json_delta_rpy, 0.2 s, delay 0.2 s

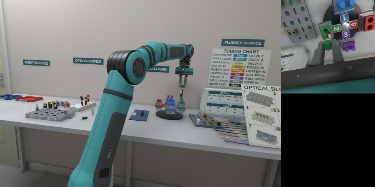R 564 -543 222, 0 0 -100, 29 96 0, 18. Base. Camera -320 -126 312, 97 -15 -17, -14 -99 5

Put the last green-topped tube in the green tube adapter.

{"arm": {"position": {"x": 0.3, "y": 0.5, "z": -0.7}, "grip": 0.14}}
